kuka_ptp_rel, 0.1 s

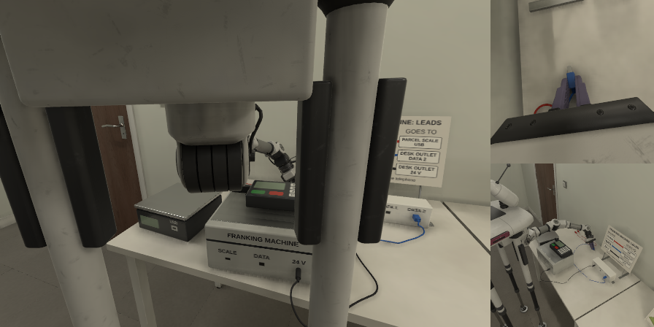R joints -5 87 117 43 34 62 -94, 857 -298 16, -17 -55 -82, -96 27 1, 13. Torso joints 624. Base. Camera -118 -56 455, 96 2 -30, 1 -100 -2

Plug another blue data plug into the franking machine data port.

PTP_REL {A1 -0.08, A2 0.38, A3 -0.06, A4 0.27, A5 -0.03, A6 0.12, A7 -0.25}
GRIP(0.0)
